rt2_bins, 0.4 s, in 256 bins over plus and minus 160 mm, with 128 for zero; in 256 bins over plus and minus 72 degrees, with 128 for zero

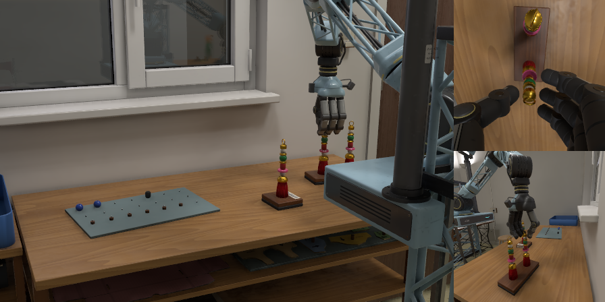R 757 -157 192, 0 1 -100, -99 14 0, 29, tips 0 -27 175, 30 25 178, 0 25 178, -30 25 178. Base. Camera -875 940 629, 88 -39 -26, -41 -91 0

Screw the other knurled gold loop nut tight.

0 128 128 129 127 127 198 208 128 129 128 128 127 128 128 127 128 128 127 128 128 128 128
